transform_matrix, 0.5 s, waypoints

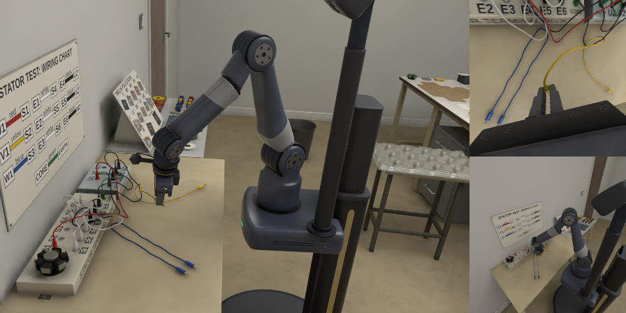R 434 130 132, 15 -28 -95, 16 -94 30, 10. Base. Camera 274 1225 794, -4 -91 -42, -100 2 7
matrix: 0.975 0.162 0.149 0.434 0.199 -0.940 -0.278 0.130 0.094 0.301 -0.949 0.132; gripper: 0.010
base: 0.000 0.000 0.000

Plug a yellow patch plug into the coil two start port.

matrix: 0.880 -0.048 0.473 0.541 0.046 -0.982 -0.185 0.195 0.474 0.184 -0.861 0.153; gripper: 0.000
